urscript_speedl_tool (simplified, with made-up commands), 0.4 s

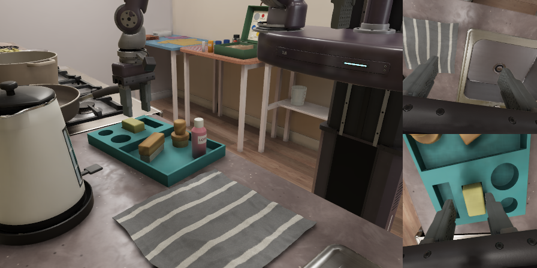R -168 276 782, 0 100 0, -68 0 -73, 47. L 205 28 372, 0 100 0, 63 0 -78, 94. Base. Camera 1276, 0 41 91, 100 0 0

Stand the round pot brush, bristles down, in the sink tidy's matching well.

right: speedl(in_tool([0.105, -0.039, -0.048, 0.00, -0.01, 0.14]), a=5)
right: rq_move(105)
left: speedl(in_tool([0.000, 0.001, 0.000, 0.00, 0.00, 0.00]), a=5)
left: rq_move(0)
set_base([0.000, 0.000, 0.000])
